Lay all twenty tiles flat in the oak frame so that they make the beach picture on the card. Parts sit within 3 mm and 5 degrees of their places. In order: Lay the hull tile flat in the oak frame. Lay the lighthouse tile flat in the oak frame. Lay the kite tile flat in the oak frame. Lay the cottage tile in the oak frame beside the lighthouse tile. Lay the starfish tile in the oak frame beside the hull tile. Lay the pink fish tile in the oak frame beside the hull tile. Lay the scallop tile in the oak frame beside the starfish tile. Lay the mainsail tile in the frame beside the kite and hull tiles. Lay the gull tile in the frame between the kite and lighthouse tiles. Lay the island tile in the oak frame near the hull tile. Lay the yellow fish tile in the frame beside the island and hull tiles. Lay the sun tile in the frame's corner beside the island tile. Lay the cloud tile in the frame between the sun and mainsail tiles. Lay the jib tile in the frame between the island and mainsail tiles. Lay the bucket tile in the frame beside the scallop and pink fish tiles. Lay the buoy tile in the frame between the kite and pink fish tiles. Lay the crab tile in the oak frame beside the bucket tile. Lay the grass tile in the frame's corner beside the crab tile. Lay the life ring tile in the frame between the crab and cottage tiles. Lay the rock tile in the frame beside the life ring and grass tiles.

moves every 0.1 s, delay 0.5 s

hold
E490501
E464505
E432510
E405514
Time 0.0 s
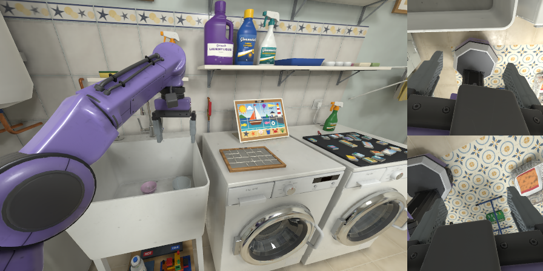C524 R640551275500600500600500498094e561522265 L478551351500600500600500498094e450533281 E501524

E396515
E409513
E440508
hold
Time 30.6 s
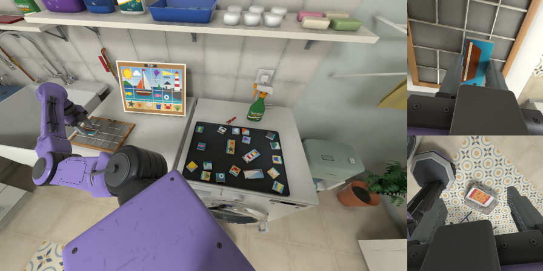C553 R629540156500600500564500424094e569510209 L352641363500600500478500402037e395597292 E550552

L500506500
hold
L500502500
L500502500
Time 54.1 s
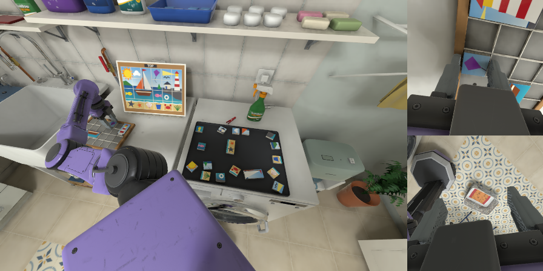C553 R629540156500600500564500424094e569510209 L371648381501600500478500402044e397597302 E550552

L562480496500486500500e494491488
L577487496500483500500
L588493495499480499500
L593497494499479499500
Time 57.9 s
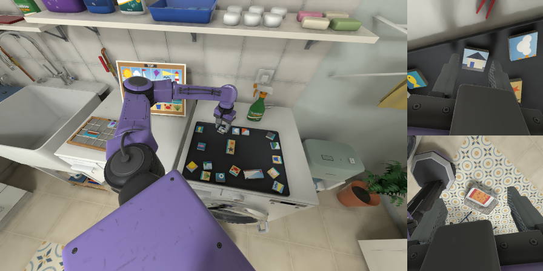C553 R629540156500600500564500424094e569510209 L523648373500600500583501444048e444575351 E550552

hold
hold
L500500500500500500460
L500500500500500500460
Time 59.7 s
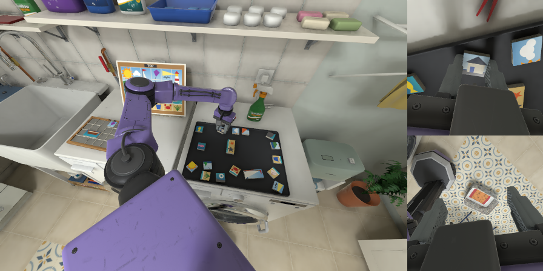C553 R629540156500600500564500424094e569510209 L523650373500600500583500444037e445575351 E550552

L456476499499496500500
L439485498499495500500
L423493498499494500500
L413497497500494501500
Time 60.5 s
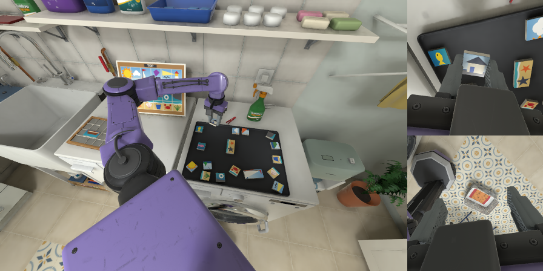C553 R629540156500600500564500424094e569510209 L512634373501600501585500447037e432573346 E550552

L404501497500493501500e460506434
L404500497500493501500e468510435
L404501497500492501500
L404502497500492501500
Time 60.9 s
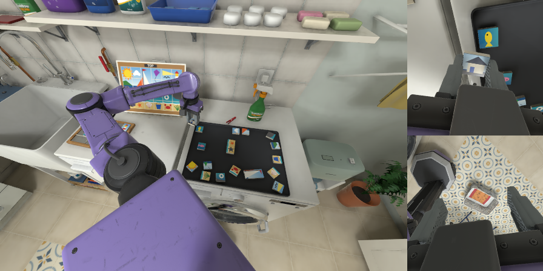C553 R629540156500600500564500424094e569510209 L481633372501600501589500453037e411577331 E550552

L404505497500493501500
L404508497500493501500e492513456
L404513496499493501500e496517464
L405516496500493501500
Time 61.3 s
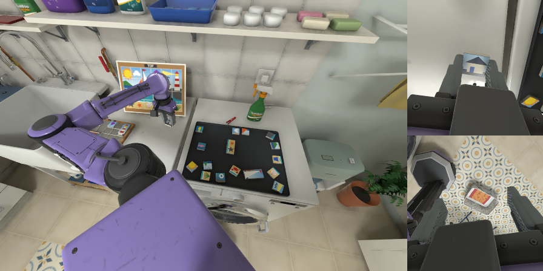C553 R629540156500600500564500424094e569510209 L452633371501600501592499460037e397579310 E550552

L407519496500493501500
L411520496500493501500e502517487
L423518497500494501500e503516494
L438515497500495501500
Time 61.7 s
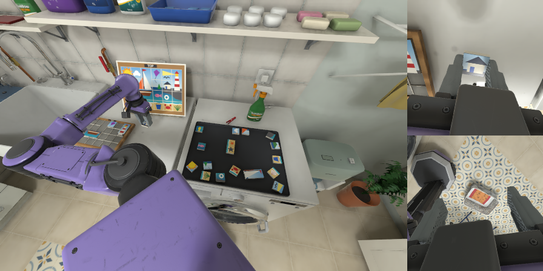C553 R629540156500600500564500424094e569510209 L422635371500600501595500467037e392583294 E550552

L457511498
L474507499500498501500
L487503499
L494501500
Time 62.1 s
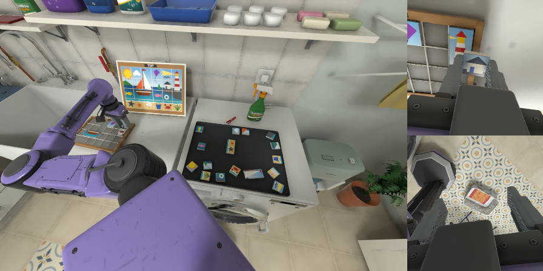C553 R629540156500600500564500424094e569510209 L394640370501600500597499475037e392588286 E550552

hold
hold
hold
hold
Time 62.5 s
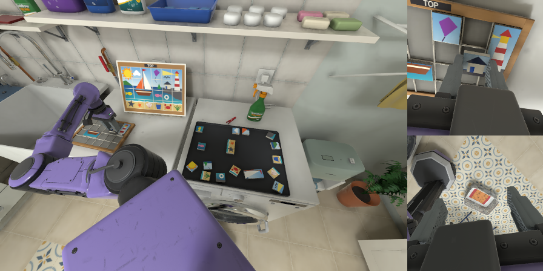C553 R629540156500600500564500424094e569510209 L380644369500600500598500478037e393591286 E550552

L500501499
L500503499
L500506499
L500508500
L500508500
L500506500
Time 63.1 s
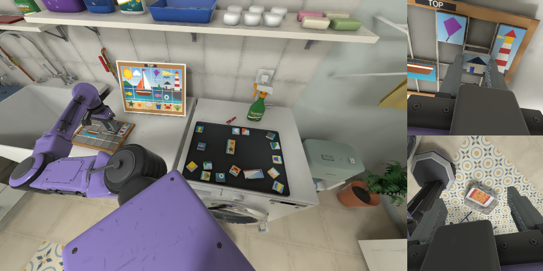C553 R629540156500600500564500424094e569510209 L379644369500600500598500478037e393591286 E550552

L500504500
hold
hold
L500501500500500500510
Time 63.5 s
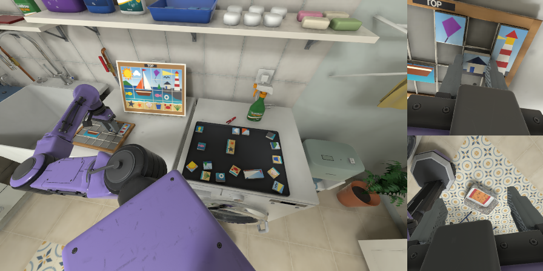C553 R629540156500600500564500424094e569510209 L379645369500600500598500478037e393592286 E550552

L501501500500500500507
hold
hold
hold
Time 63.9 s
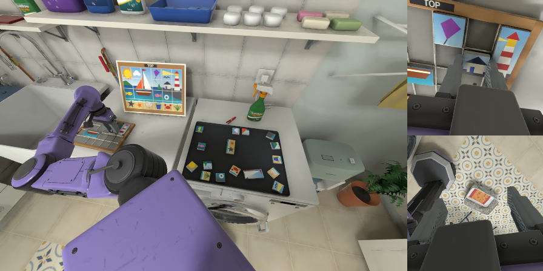C553 R629540156500600500564500424094e569510209 L379647369500600500598500478037e393593286 E550552

hold
L500492499
L500484500e499495499
L504475500e497489501
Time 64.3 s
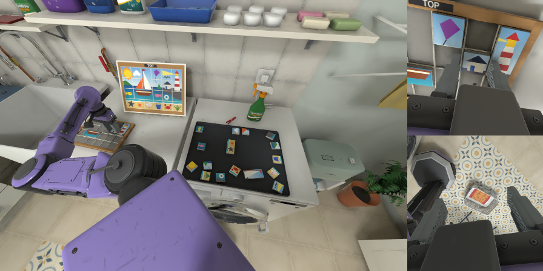C553 R629540156500600500564500424094e569510209 L380647369500600500598500478044e393593286 E550552

L512470501e497487500
L527470502e496483500
L544473504500500500504e497483502
L563481504e497482503
L579488504e498483508
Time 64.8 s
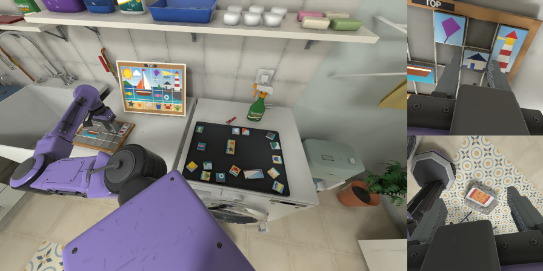C553 R629540156500600500564500424094e569510209 L380645369500600500598500478044e393592286 E550552

L590494502e500486516
L595498500e501488521
L597499498e503488528
L598500495e505487534
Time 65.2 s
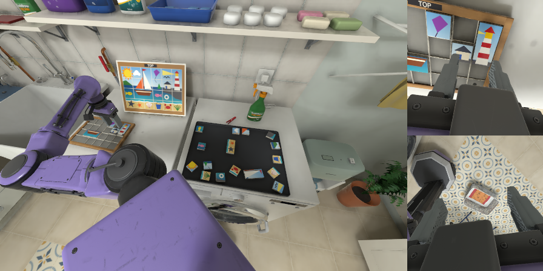C553 R629540156500600500564500424094e569510209 L388635370500600501598500479048e392587286 E550552

L598500493e509487542
L598501490e512489546
L598501488
L598501485
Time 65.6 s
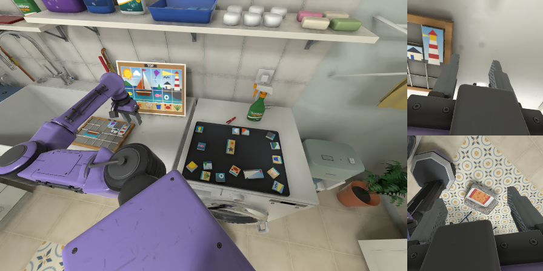C553 R629540156500600500564500424094e569510209 L415633371499600501598501479048e391583289 E550552

L597501483
L597502480
L596504478
L596508476
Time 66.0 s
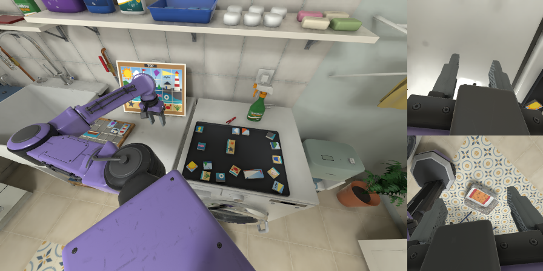C553 R629540156500600500564500424094e569510209 L445633369499600500598501479048e393579301 E550552

L595512474
L594516472
L592518471500499499500
L587519470
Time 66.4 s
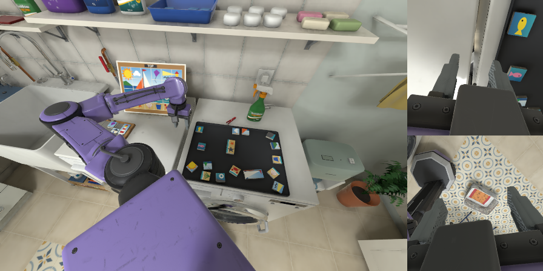C553 R629540156500600500564500424094e569510209 L475634364499600500598501479048e402576319 E550552

L575517472e571505529
L560514477
L541510484
L525506491
